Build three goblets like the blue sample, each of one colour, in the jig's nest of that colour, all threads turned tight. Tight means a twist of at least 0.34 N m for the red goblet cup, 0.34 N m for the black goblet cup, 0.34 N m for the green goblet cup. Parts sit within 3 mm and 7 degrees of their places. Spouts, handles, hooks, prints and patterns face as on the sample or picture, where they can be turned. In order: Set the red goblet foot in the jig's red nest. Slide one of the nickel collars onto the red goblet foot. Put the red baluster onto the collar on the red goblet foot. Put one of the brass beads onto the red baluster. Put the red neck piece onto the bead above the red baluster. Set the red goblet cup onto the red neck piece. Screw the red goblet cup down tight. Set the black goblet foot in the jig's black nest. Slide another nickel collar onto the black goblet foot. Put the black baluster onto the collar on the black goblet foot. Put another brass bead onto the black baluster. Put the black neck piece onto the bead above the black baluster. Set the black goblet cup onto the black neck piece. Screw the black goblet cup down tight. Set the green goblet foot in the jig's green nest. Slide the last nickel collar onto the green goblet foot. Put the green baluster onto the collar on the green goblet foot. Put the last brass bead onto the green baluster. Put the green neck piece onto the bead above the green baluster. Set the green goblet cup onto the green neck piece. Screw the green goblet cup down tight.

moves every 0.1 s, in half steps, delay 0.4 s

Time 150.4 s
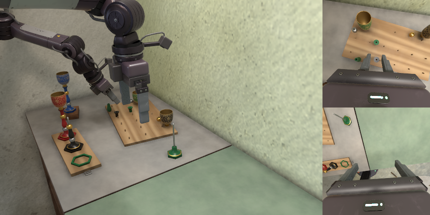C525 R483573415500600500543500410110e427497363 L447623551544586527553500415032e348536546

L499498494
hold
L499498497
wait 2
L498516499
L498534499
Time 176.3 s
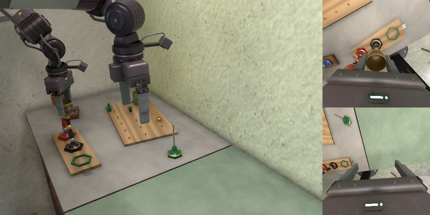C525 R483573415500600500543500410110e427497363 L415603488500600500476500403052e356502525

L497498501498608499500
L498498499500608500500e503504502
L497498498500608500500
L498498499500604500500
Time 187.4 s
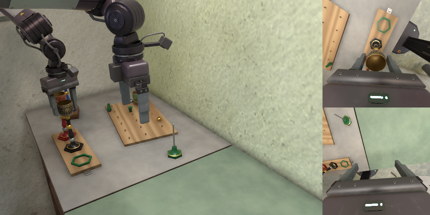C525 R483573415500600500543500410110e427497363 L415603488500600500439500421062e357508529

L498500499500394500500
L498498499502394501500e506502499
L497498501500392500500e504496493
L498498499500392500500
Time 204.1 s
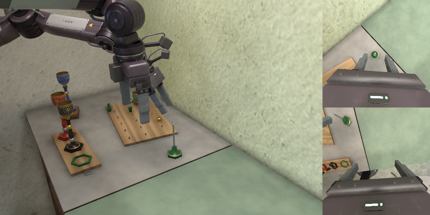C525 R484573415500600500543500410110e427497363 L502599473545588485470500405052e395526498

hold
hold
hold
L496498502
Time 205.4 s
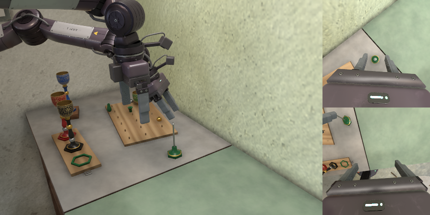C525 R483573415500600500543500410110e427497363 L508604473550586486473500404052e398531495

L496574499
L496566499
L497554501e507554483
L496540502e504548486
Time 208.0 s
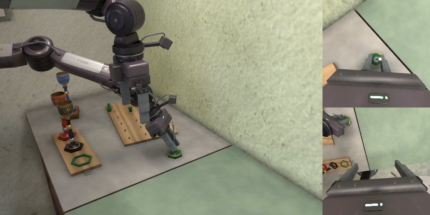C525 R483573415500600500543500410110e427497363 L508636473549586486473500404017e401553493

L494498501
hold
hold
hold
hold
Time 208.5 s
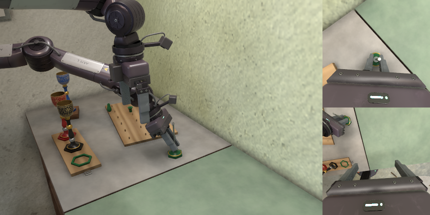C525 R483573415500600500543500410110e427497363 L508636473549586486473500404016e401553493

L494474501
L490450501
L468440501500490500500
L441444499500478500500
L418460496500472500500
L407482496500468500500
L403496493500466500500
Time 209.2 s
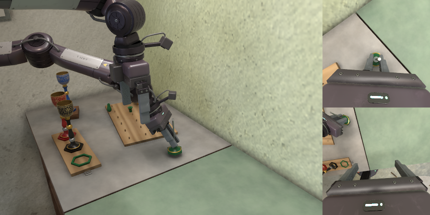C525 R484573415500600500543500410110e427497363 L508631473549586486473500404016e400549495

L403498493499464502500
L402498495499464502500
L400498496500464500500
L398498494500464500500e495490504
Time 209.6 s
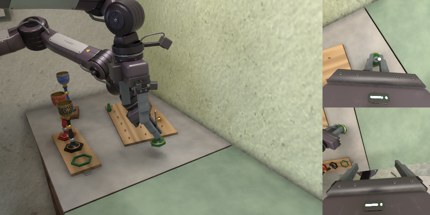C525 R483573415500600500543500410110e427497363 L492623472552586496493500400016e394538509

L401498494499464502500e501490496
L401498494499464502500e506490487
L399498493502464501500e509470472
L399498493502464501500e510444449
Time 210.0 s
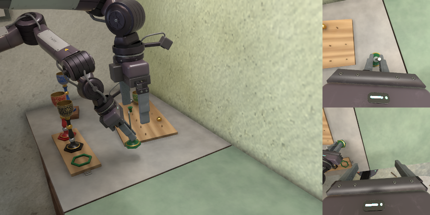C525 R484573415500600500543500410110e427497363 L470622470551585510519500402016e389536516

L401500494501464503500e507436440
L412512494499468502500e508450438
L429526498500474500500e511468440
L457538500502484501500e514488450
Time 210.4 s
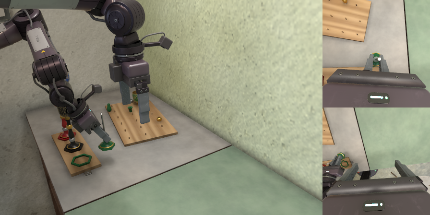C525 R483573415500600500543500410110e427496363 L449622469547585523545499411016e389531514

L483540501e516508469
L494526501499498502500e509512489
hold
hold
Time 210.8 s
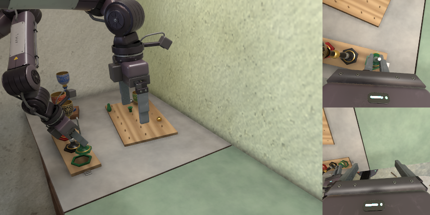C525 R483573414500600500543500410110e427497363 L430624468540585533564499423016e391519501

hold
hold
hold
L500500500
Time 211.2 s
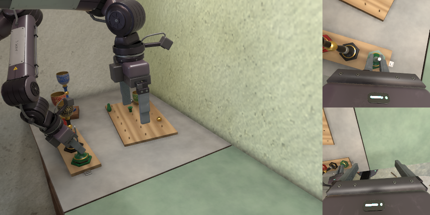C525 R484573415500600500543500410110e427497363 L429630468538586534567500425016e393520496

L500500500
hold
hold
L497500501
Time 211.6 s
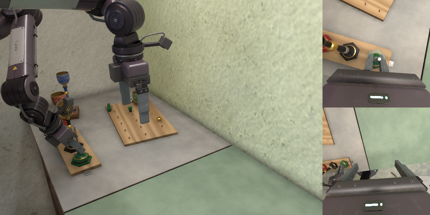C525 R483573415500600500543500410110e427497363 L428630468538586534567500425016e393520496

L497502501
L497506501
L497508501
L497508501
L497508501
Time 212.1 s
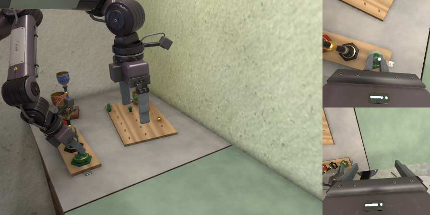C525 R483573415500600500543500410110e427497363 L429630468538586534567500425016e393521496

hold
hold
L497500501500500500516
hold
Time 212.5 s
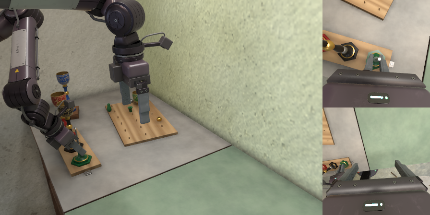C525 R483573415500600500543500410110e427497363 L429632468538586534566500425016e394522496

hold
hold
hold
hold
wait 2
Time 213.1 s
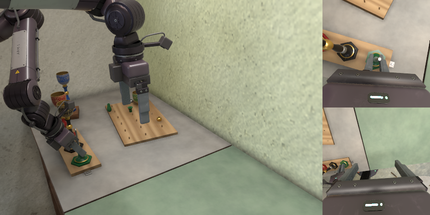C525 R483573415500600500543500410110e427497363 L429633468538586534567500425016e394522496

L497474501
L497448501
L497422501e467440507
L497404501e451420501
L497396501e441416499
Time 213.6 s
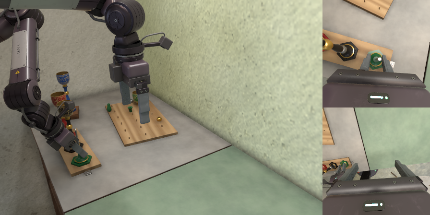C525 R483573415500600500543500410110e427497363 L429632467538586534567500425032e394522496

L498398506e433424503
L505406525500504500500e432444529
L509422547500510500500e435466555
L517454576500516500500e438490574
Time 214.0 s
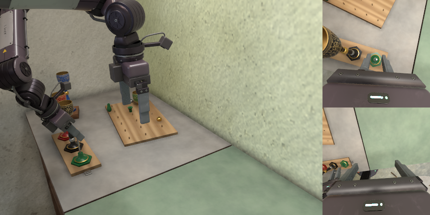C525 R483573415500600500543500410110e427497363 L429614467539586534567500425032e387510497

L523484595500520500500e446518592
L524498600500522500500e448532595
L524500600500522500500e445532583
L524498598501522498500e441536574
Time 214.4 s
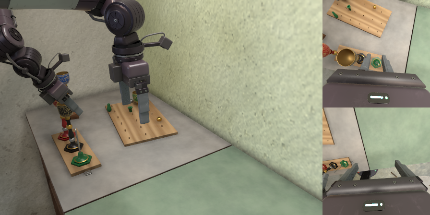C525 R483573414500600500543500410110e427497363 L431595475540586532562500422032e371496503

L522496597501522498500e444556580
L523498599501524498500e449570577
L523500602500524500500e452574564
L523500599502522501500e460568550
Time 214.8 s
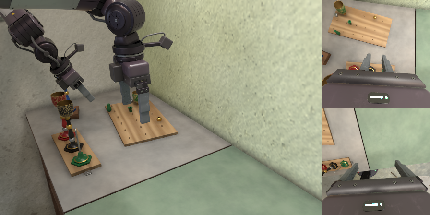C525 R484573415500600500543500410110e427497363 L437595497545586524548500413032e358501523

L524498598503522499500e468554534
L525498596501522498500
L523498595500522500500
L522496597501524498500
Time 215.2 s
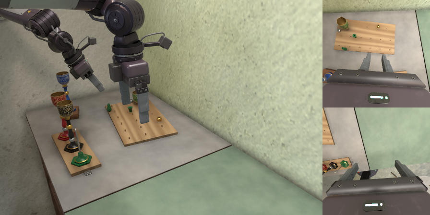C525 R483573415500600500543500410110e427497363 L442595516548586517534499406032e346515539

L525496596501524498500
L524500598500522500500e525520502
L523500595501522498500
L523506595503522499500
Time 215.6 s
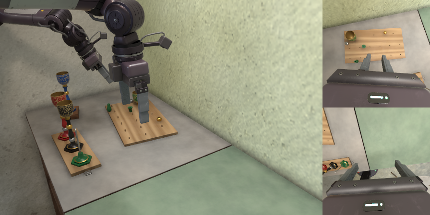C525 R483573415500600500543500410110e427497363 L448595541550586508516499401032e339524545

L524512593503522499500e568520488
L520528585500520500500e578534484
L517546576500516500500
L513560559501512498500
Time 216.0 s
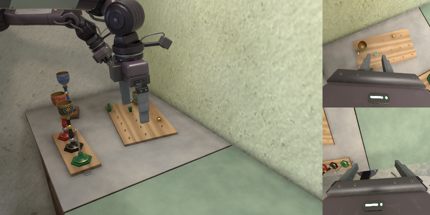C525 R483573415500600500543500410110e427497363 L454595563552586499498499400032e343528546

L510568543501510498500
L504574527503506499500
L501576513
L498566506501500498500
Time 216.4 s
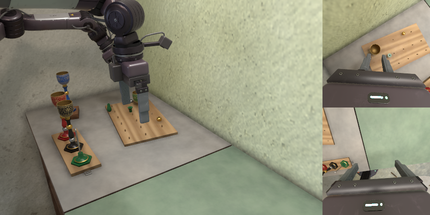C525 R483573415500600500543500410110e427496363 L458602580550586491485499401032e358534542

L497548501
L497524498
L495506497
hold
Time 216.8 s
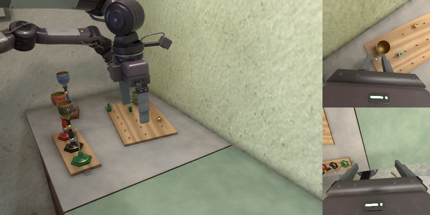C525 R483573415500600500543500410110e427496362 L460621588550586489479499402032e368545539

hold
hold
hold
L496496495
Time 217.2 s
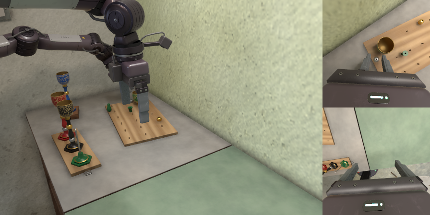C525 R483573415500600500543500410110e427496362 L460626588551586489479500402032e370550538

L496496492
L496496492
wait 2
L497516493
L498534492
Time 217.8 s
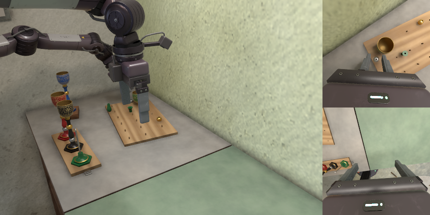C525 R483573415500600500543500410110e427496363 L460626588551586489480500402032e369550539

L499542494
L498542496
L496534495
L496522495
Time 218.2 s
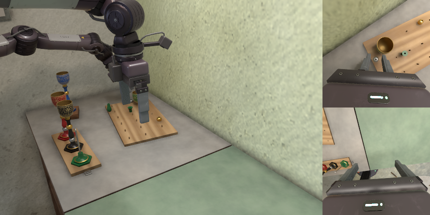C525 R483573415500600500543500410110e427496363 L460627587551586489480500402032e369550539

L495510497
hold
hold
hold
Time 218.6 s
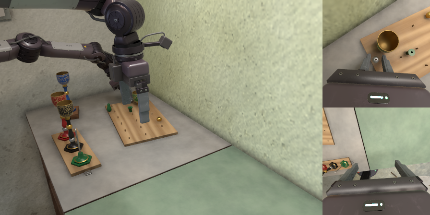C525 R483573415500600500543500410110e427496363 L460637587550586489479500402032e371557537

L496496495500500500484
hold
hold
hold
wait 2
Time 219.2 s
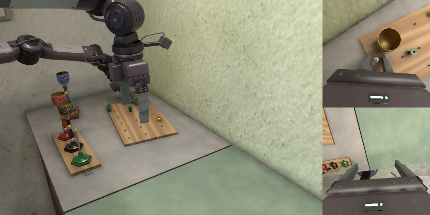C525 R483573415500600500543500410110e427496363 L460638587550586489479500402032e372558536

hold
L496496495500500500495
hold
L496498495
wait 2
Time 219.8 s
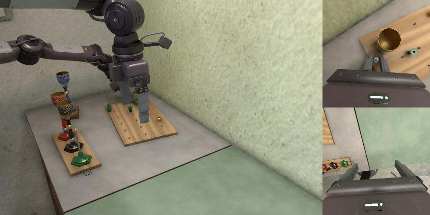C525 R483573415500600500543500410110e427496363 L460638587550586489479500402020e372558536

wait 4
L494472494
L494444494
L493416496
L494398491
L492390483500498500500
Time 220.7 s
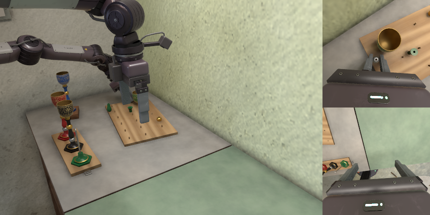C525 R483573415500600500543500410110e427496363 L460638587550586489479500402020e372558536

L489394469500494500500
L484402451500492500500
L481414435499490502500
L478434418499488502500
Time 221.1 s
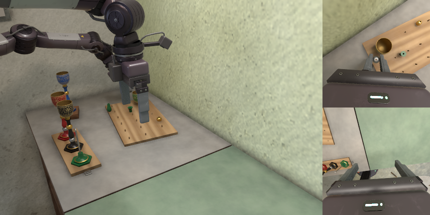C525 R483573415500600500543500410110e427496363 L460622586551586489479500402020e367546540

L476454407500486500500
L474472398500484500500
L472486395499484502500
L473494393499484502500
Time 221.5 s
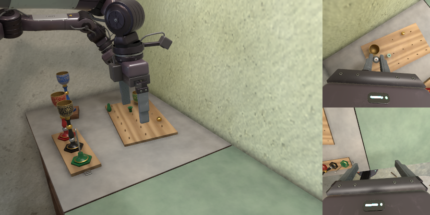C525 R483573415500600500543500410110e427496363 L457600577551586492486500401020e354533544

L473498393500484500500e486494500
L473498393500482500500e495488497
L471498392500482500500
L473498393500484500500
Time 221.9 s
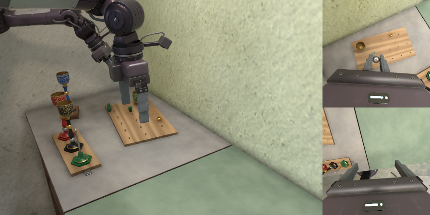C525 R483573415500600500543500410110e427496363 L452594556552586499498500400020e341530547

L472500395499484502500
L472500395497482501500
L472498395498482499500
L472498395500482500500e563462467
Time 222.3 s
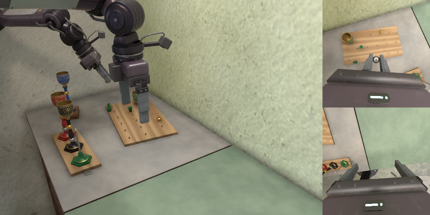C525 R483573415500600500543500410110e427497363 L447593535551586505510500400020e338529547

L471498396499482502500e570456456
L472498395499482502500e573448441
L470500394500482500500e570426417
L472502395500484500500e563414395
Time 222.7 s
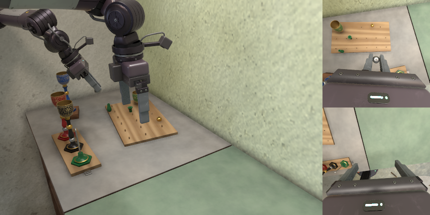C525 R483573415500600500543500410110e427497363 L440593509550585512524500403020e346524544

L472508402499484502500e557434393
L476524421499486502500e557472415
L482540447498490499500
L489548473498494499500
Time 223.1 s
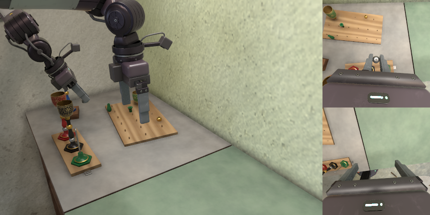C525 R483573415500600500543500410110e427497363 L434593486548585519537500407020e361511530

L494546491
L497528498
hold
hold
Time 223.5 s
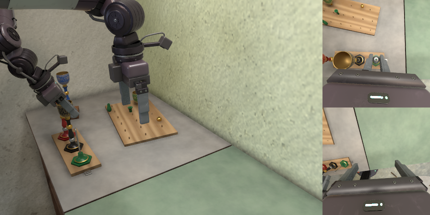C525 R483573414500600500543500410110e427497363 L429597469546586524546501411020e374503510

hold
hold
hold
L499498502
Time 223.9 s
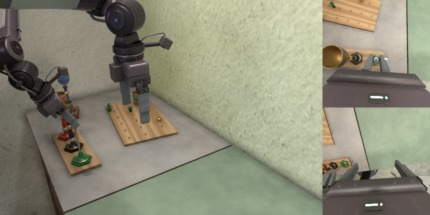C525 R484573415500600500543500410110e427497363 L429605467545586524547500412020e378506508

L499500504
L498500506
hold
hold
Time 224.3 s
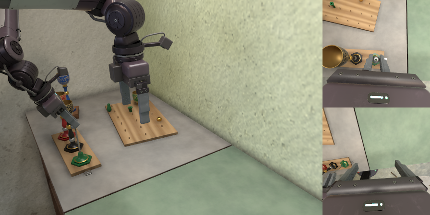C525 R483573415500600500543500410110e427497363 L429605467545586524547500412020e378506508

hold
L499500502
L499504502
L497508501
L497510501
L497514501
